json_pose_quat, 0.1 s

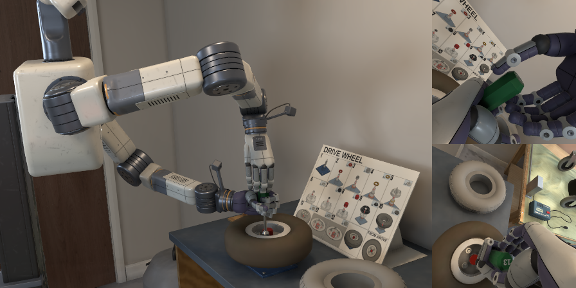R 553 -101 1106, 5 34 -94, -14 -93 -35, 40, tips 15 19 124, 21 74 125, 4 74 126, -12 74 122, -28 76 109. L 566 -160 1057, 26 -97 -1, -96 -26 4, 14, tips 15 -7 124, 20 -37 70, 6 -36 68, -9 -35 60, -21 -37 55. Base. Camera 86 -1429 1562, 24 94 -24, 96 -26 -6
{"right": {"position": [0.553, -0.101, 1.106], "rotation": [0.175, -0.982, 0.072, -0.012], "gripper": 0.040, "thumb": [0.015, 0.019, 0.124], "index": [0.021, 0.074, 0.125], "middle": [0.004, 0.074, 0.126], "ring": [-0.012, 0.074, 0.122], "little": [-0.028, 0.076, 0.109]}, "left": {"position": [0.566, -0.160, 1.057], "rotation": [0.441, 0.572, -0.420, 0.550], "gripper": 0.014, "thumb": [0.015, -0.007, 0.124], "index": [0.020, -0.037, 0.070], "middle": [0.006, -0.036, 0.068], "ring": [-0.009, -0.035, 0.060], "little": [-0.021, -0.037, 0.055]}, "base": [0.000, 0.000, 0.000]}

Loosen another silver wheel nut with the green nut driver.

{"right": {"middle": [0.004, 0.073, 0.125]}, "left": {"position": [0.579, -0.156, 1.057], "rotation": [0.375, 0.619, -0.348, 0.596], "gripper": 0.017, "thumb": [0.014, -0.007, 0.124], "index": [0.020, -0.039, 0.066], "middle": [0.005, -0.038, 0.062], "ring": [-0.008, -0.039, 0.057], "little": [-0.020, -0.036, 0.055]}}
